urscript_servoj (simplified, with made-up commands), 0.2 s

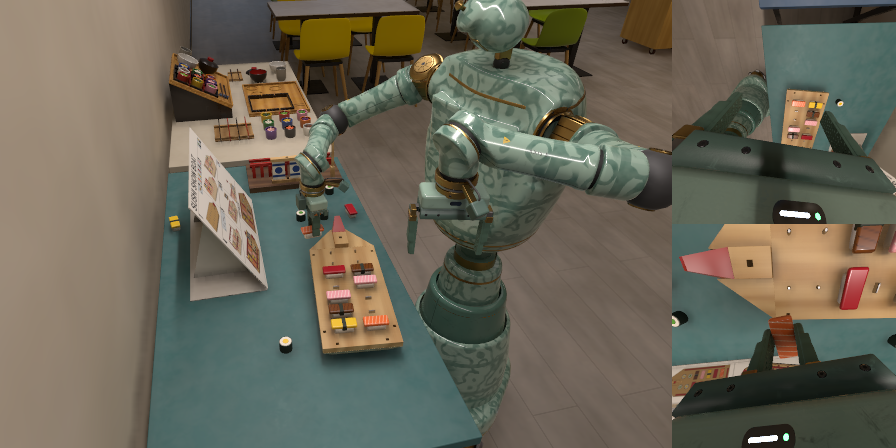R joints 57 38 -66 100 100 -116 103, 451 -194 904, -1 0 -100, 18 98 0, 28. L joints 124 58 -106 105 147 -117 145, 439 304 1170, -1 0 -100, 86 -50 0, 110. Torso joints 379. Base. Camera 966 827 1713, -41 -71 -57, -87 49 1
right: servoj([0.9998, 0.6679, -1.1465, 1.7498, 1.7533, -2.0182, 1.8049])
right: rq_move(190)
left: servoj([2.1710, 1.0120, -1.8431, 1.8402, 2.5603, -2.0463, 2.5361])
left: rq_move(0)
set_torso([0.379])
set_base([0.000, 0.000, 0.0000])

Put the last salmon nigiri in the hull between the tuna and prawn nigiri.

right: servoj([1.0625, 0.4902, -1.2050, 1.6229, 1.7428, -2.0292, 1.9678])
right: rq_move(203)
set_base([0.000, 0.000, 0.0001])
